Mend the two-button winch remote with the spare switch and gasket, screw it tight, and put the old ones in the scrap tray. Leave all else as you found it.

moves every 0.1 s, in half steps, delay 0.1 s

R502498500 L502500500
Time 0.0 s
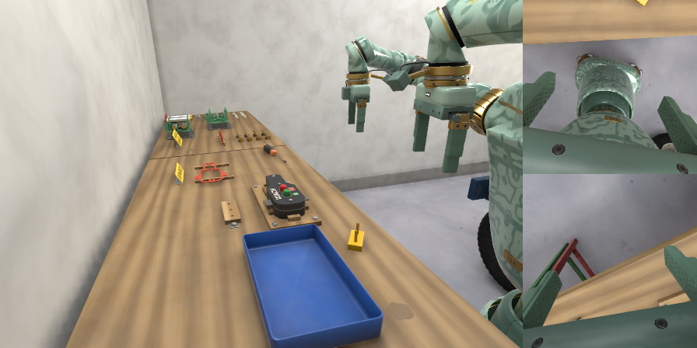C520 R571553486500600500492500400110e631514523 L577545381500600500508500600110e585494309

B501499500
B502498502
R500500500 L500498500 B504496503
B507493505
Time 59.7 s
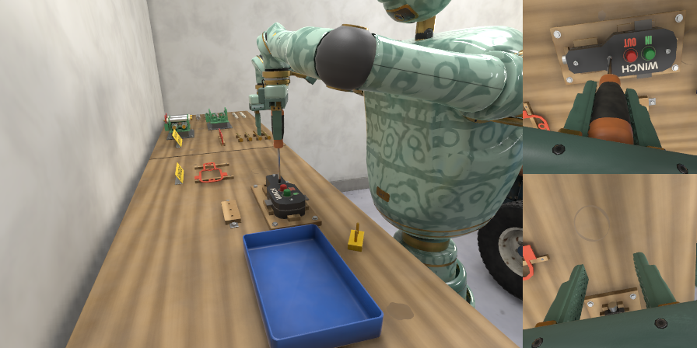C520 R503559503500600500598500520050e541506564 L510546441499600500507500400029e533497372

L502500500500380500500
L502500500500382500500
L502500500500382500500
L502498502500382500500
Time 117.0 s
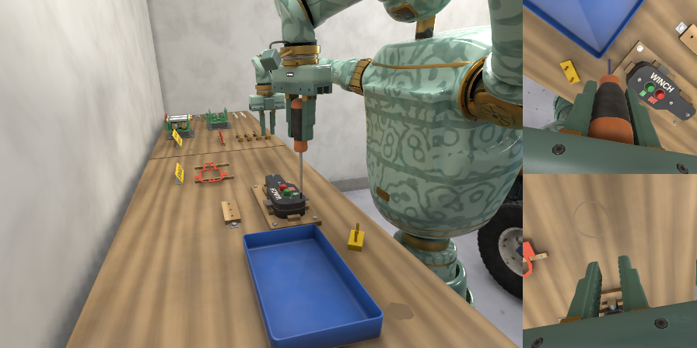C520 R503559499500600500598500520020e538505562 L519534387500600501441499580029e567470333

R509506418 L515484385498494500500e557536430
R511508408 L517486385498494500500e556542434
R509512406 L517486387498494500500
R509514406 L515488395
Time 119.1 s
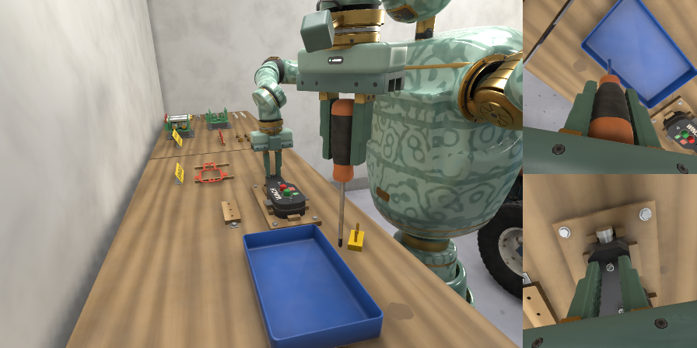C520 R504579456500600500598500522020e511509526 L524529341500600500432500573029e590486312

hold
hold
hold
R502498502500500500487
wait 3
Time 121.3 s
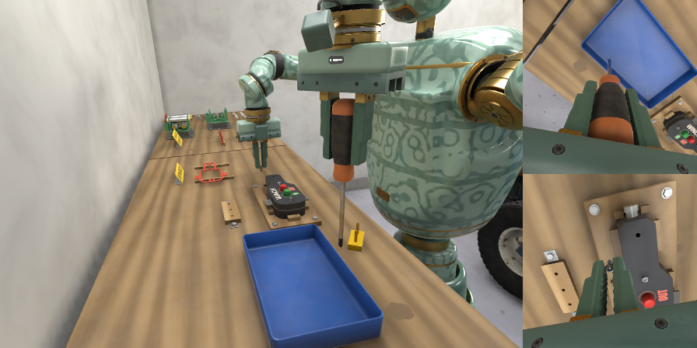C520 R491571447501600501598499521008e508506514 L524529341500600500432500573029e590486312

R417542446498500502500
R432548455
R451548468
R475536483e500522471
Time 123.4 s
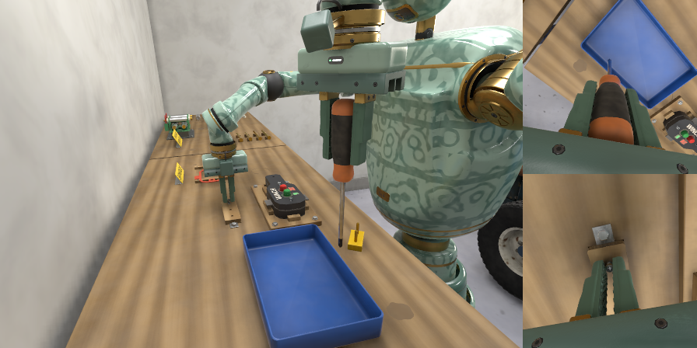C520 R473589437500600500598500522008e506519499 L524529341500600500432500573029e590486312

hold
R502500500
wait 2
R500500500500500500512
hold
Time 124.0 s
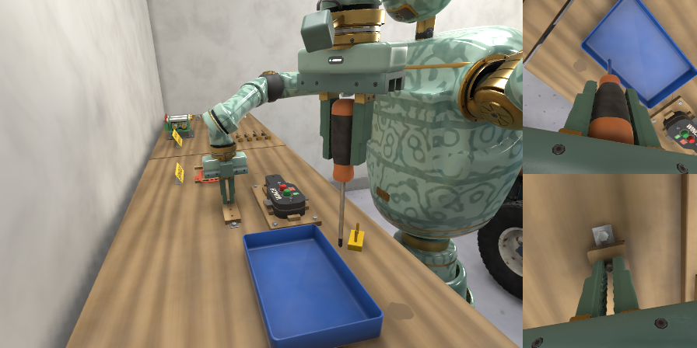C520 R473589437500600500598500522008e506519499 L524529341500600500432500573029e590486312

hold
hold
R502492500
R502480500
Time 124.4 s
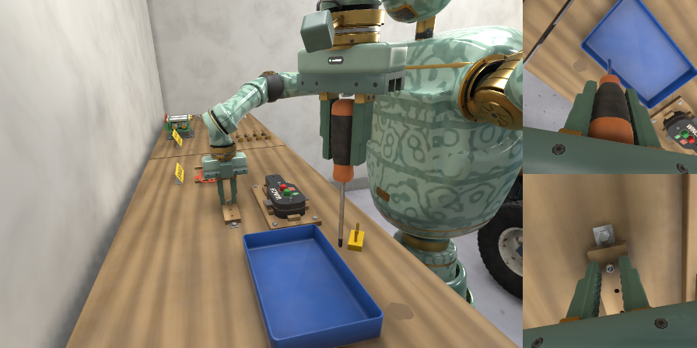C520 R473589436500600500598500522020e506519499 L524529341500600500432500573029e590486312

R514462503
R535444507
R561438510
R581444512
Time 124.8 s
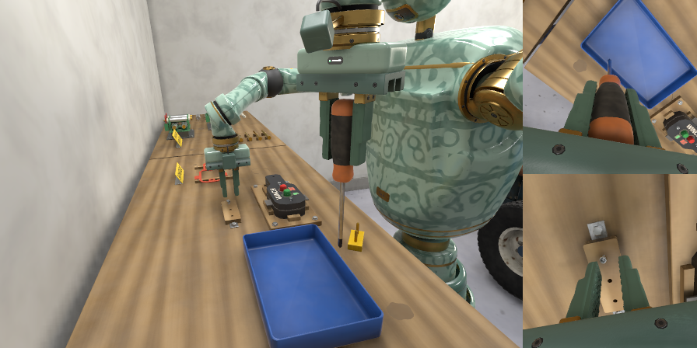C520 R478580437500600500598500521020e506512503 L524529341500600500432500573029e590486312

R595456513
R601466515502500498500
R597484514
R589508514
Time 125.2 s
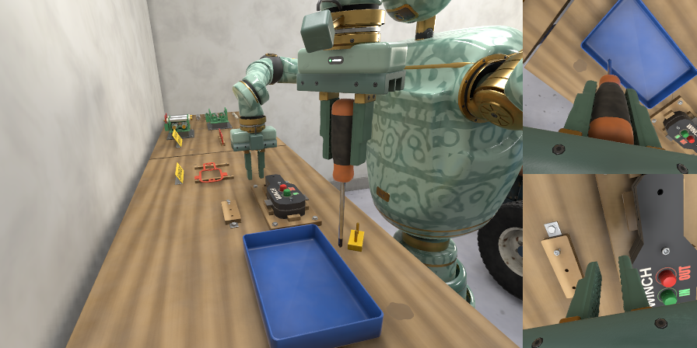C520 R497572439499600500598501521020e508504510 L524529341500600500432500573029e590486312

R565528511
R532540504
R508534500
R502518500
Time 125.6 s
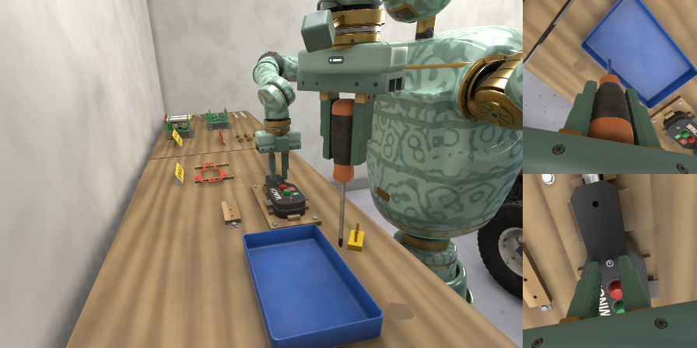C520 R508578441500600500598500521020e507507511 L524529341500600500432500573029e590486312

hold
hold
hold
R500498500500500500487
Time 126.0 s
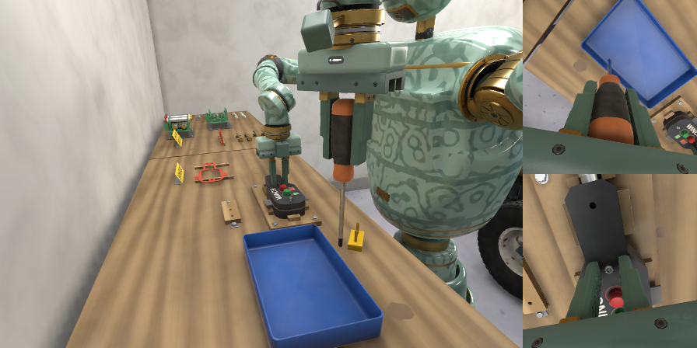C520 R508579441500600500598500522020e507507511 L524529341500600500432500573029e590486312

hold
R500498498
R500500498500502500497
hold
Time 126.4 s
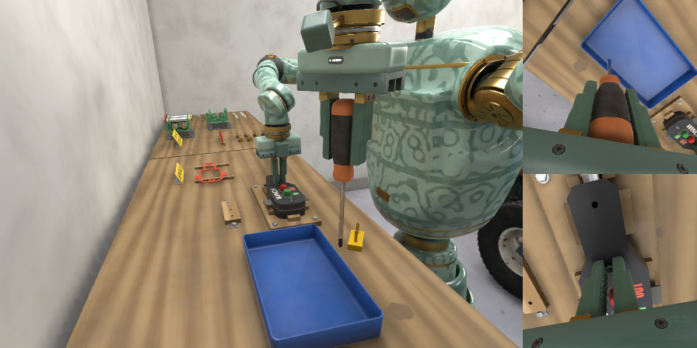C520 R508579440500600500598500521008e507507510 L524529341500600500432500573029e590486312

R502500500500500500500
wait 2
R500496500
R500492500
R502490500
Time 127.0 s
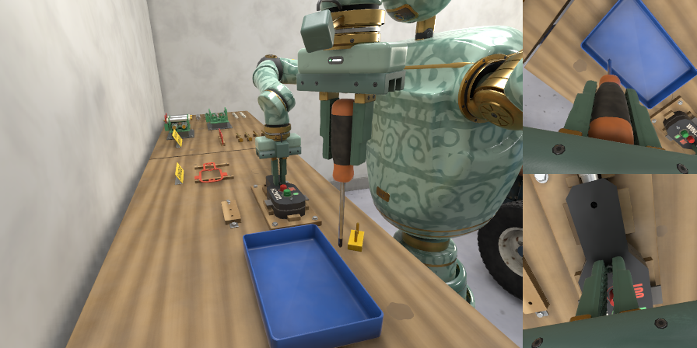C520 R508579440500600500598500521008e507507510 L524529341500600500432500573029e590486312

hold
hold
hold
R500474502
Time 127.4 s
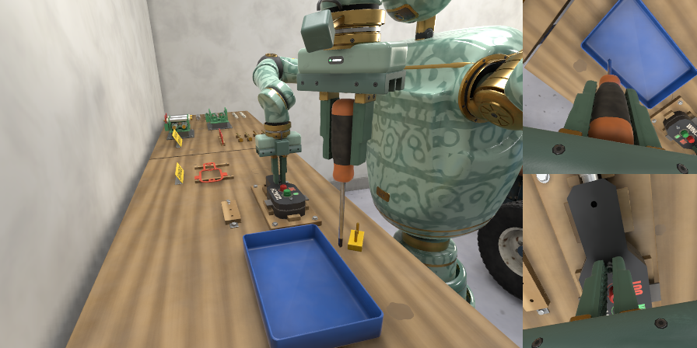C520 R508578440500600500598500521008e508506510 L524529341500600500432500573029e590486312

R494450499
R468454487
R438476475
R415500466
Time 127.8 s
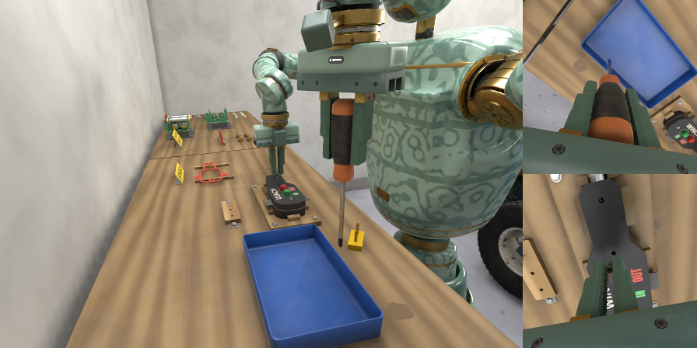C520 R503570439500600500598500521008e508502508 L525529341500600500432500573029e590486312

R408520463
R408534461498500502500
R413542464
R428548471
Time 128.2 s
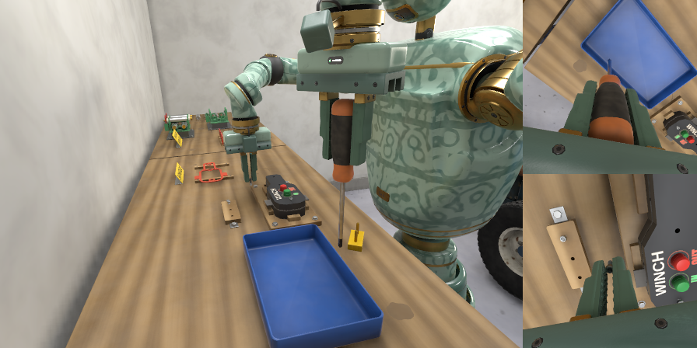C520 R484575431501600500598499521008e506510497 L524529341500600500432500573029e590486312

R449548479
R474536489
R491522496
R498510500
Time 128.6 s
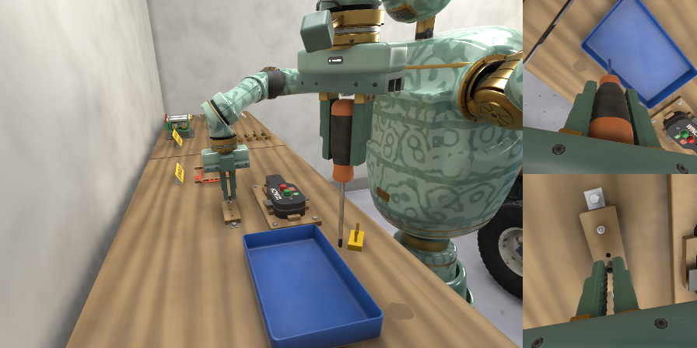C520 R475583428501600500598499521008e507517491 L524529341500600500432500573029e590486312

R502504500
hold
hold
hold
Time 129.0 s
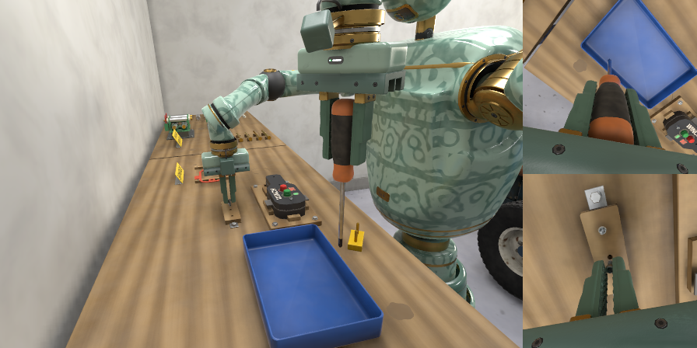C520 R475584428500600500598500521008e507517491 L524529341500600500432500573029e590486312

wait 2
R500500502
R500504502
R502508502
R502510502
R502510500
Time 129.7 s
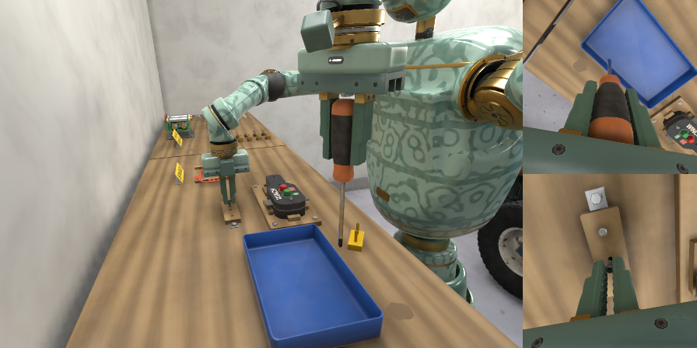C520 R475585428500600500598500521008e507518492 L524529341500600500432500573029e590486312

R500510500
R500512500
R502512500
R502510500
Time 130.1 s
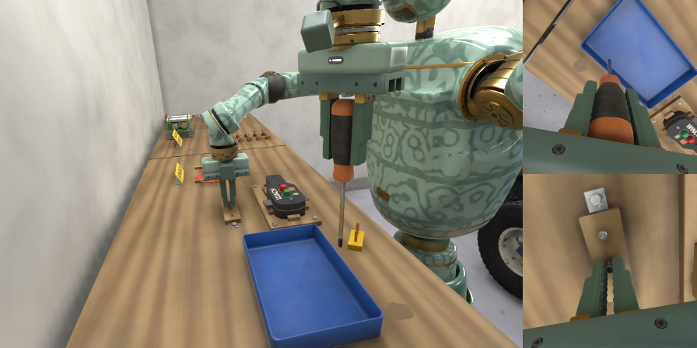C520 R474588428500600500598500521008e507520491 L524529341500600500432500573029e590486312

hold
hold
hold
hold
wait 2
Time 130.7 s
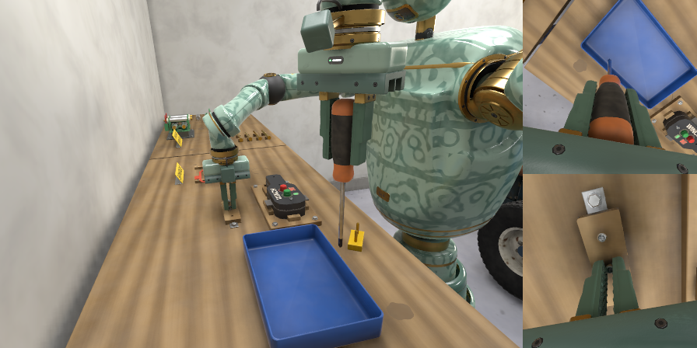C520 R475589428500600500598500521008e507520491 L524529341500600500432500573029e590486312

hold
R502498502500500500512
hold
hold
hold
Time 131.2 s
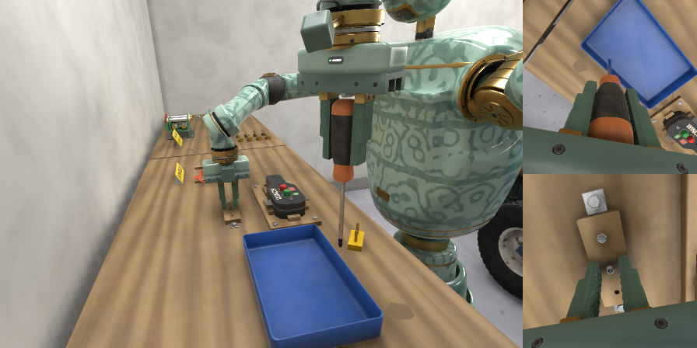C520 R475589429500600500598500521020e507520492 L524529341500600500432500573029e590486312

R500494500
R500480500
R511464496e500472502
R530452492e499460506
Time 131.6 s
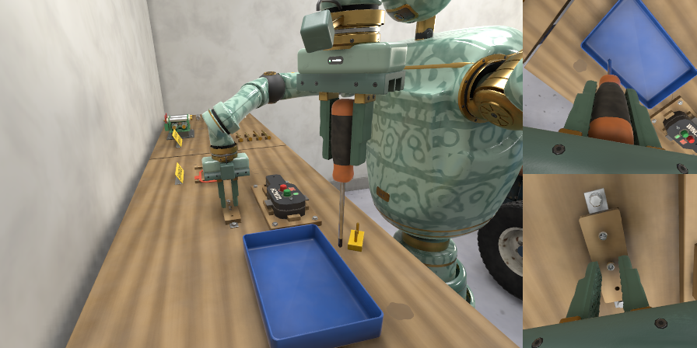C520 R475585428500600500598500521020e507517492 L524529341500600500432500573029e590486312

R550446486
R569452481
R581458476
R585466474
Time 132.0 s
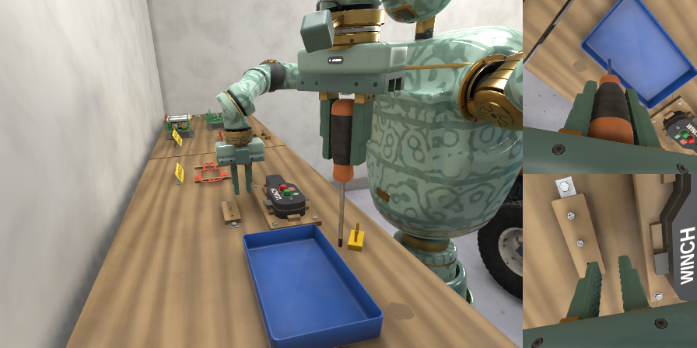C520 R488575424499600500598501521020e507509493 L524529341500600500432500573029e590486312

R587474473500498498500
R589482473
R585492474
R576510479
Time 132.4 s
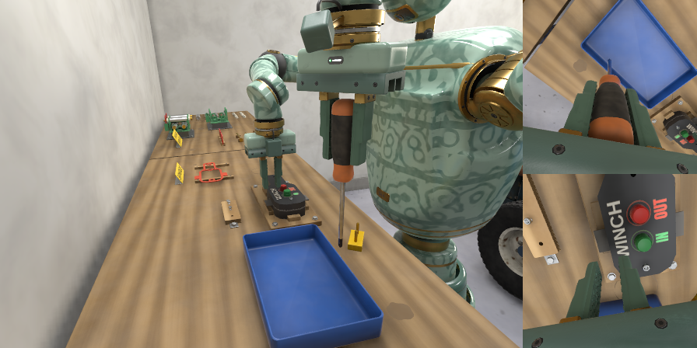C520 R506571418500600499598500522020e508503489 L524529341500600500432500573029e590486312

R556528485
R528540491
R507534497
R500518500
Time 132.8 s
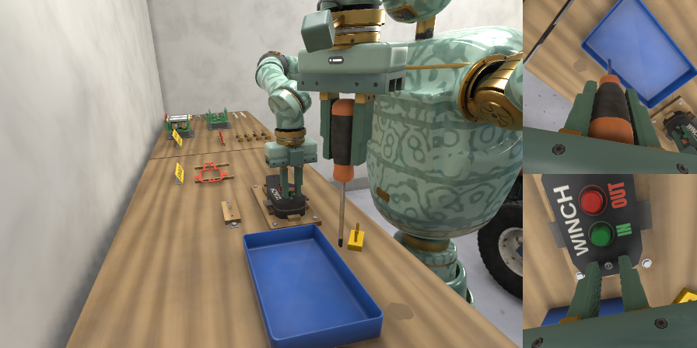C520 R513578415500600500598500522020e508507485 L524529341500600500432500573029e590486312

R500504500500500500500
R502498500
hold
R500498500500500500487
R500500498
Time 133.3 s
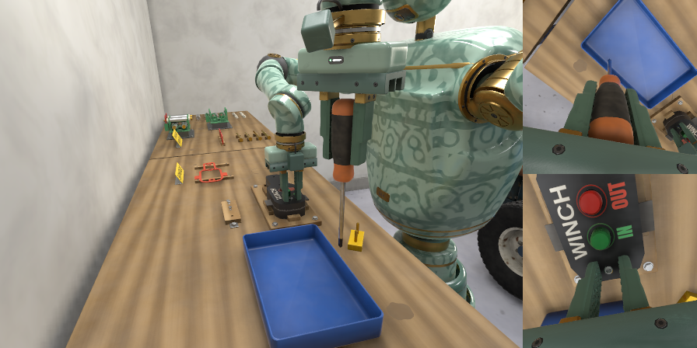C520 R513579415500600500598500522015e508507485 L524529341500600500432500573029e590486312

hold
hold
R502498498500500500497
R502492498500500500504
R502490498
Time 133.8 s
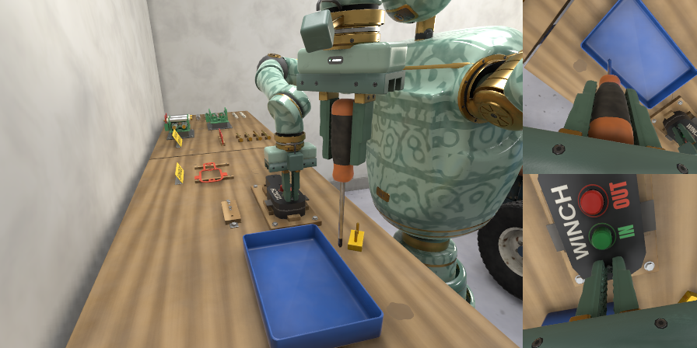C520 R513579415500600500598500522008e508507485 L524529341500600500432500573029e590486312

hold
hold
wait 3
R500498498 L502500500
R500502498500506500500
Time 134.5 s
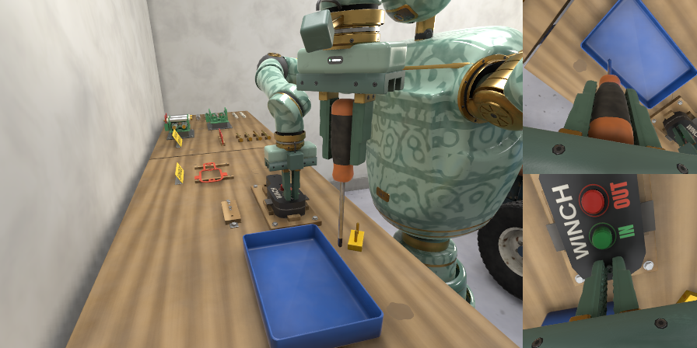C520 R513578415500600500598500522008e508506485 L524529341500600500432500573029e590486312

R500504498500534500500
R502502498500564500500
R502500500500580500500
R502500500500584500500
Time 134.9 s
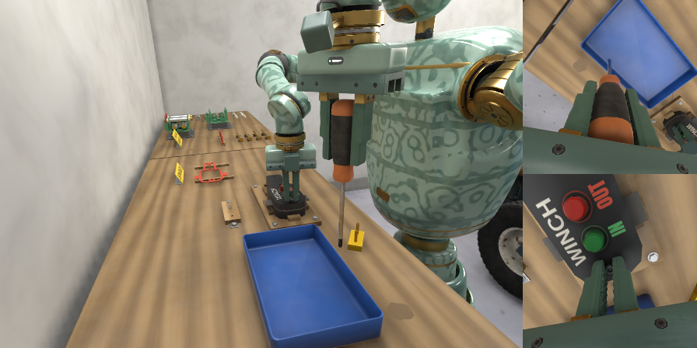C520 R513579415500600500599500483008e509503484 L524529341500600500432500573029e590486312

R502500500502584500500
R500500500502584500500
R500500500500584500500
R500500500500578500500
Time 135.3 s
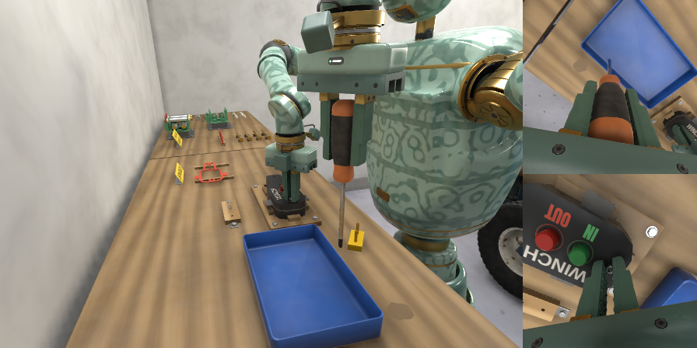C520 R513579415500600500570500429008e511496482 L524529341500600500432500573029e590486312

R500500500500548500500
hold
R500500502500502502500
hold
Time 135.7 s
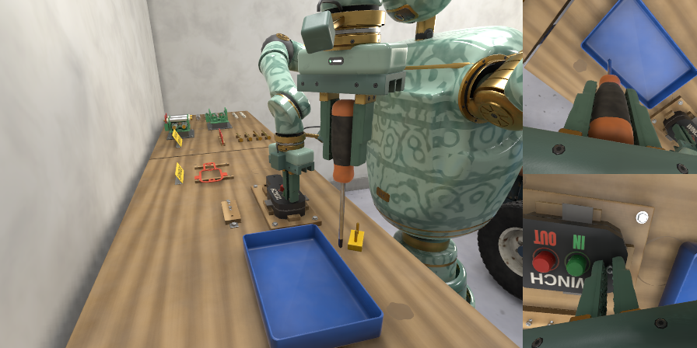C520 R513579415500600500554500416008e512494481 L524529341500600500432500573029e590486312

hold
R502500500500500500512
hold
hold
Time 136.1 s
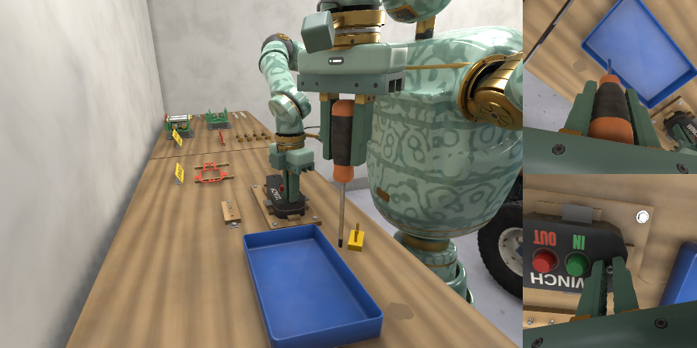C520 R513579415500600500553500415020e512494481 L524529341500600500432500573029e590486312

hold
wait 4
R500498500500506500500
R500500502502532500500
R500500502502562500500
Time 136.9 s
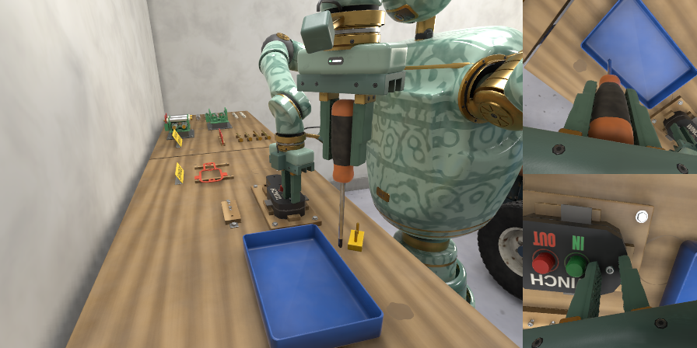C520 R513579415500600500545500411020e513493480 L524529341500600500432500573029e590486312

R500500500500576500500
R502500500500578500500
R502498500500578500500
R500498500500574500500
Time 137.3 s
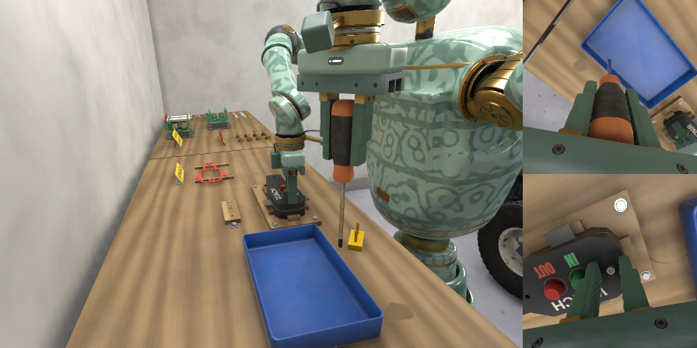C520 R513579415500600500490500400020e516487477 L524529341500600500432500573029e590486312

R500500500500548500500
hold
R502498502
hold
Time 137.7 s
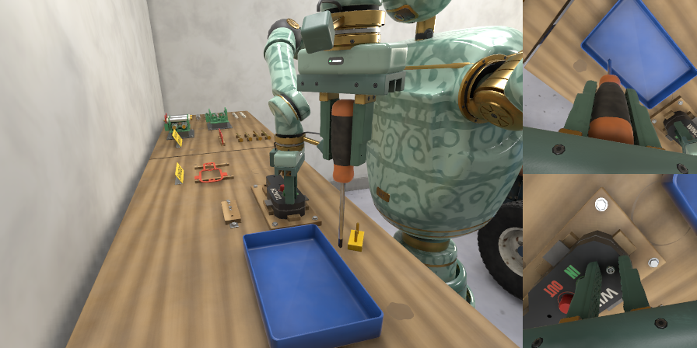C520 R513579415500600500469500405020e517485476 L524529341500600500432500573029e590486312

hold
R500498500500500500487
hold
hold
R502500500500500500497
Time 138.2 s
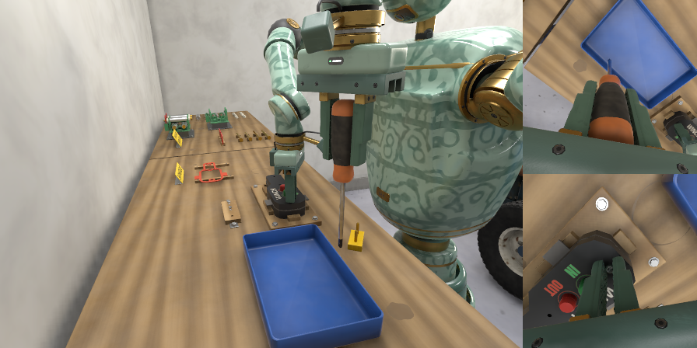C520 R513579415500600500469500405008e517485476 L524529341500600500432500573029e590486312

Re505492497
hold
R502500500502492500500
R502500500500460500500
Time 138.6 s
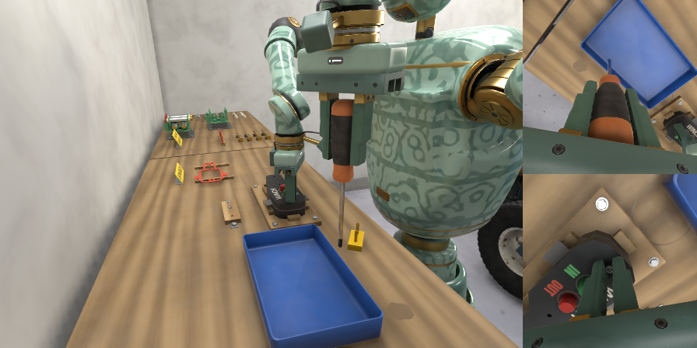C520 R513579415500600500470500405008e517485475 L524529341500600500432500573029e590486312

R502500500500426500500
R502498500498408500500
R502498500498404500500
R502498500500406500500
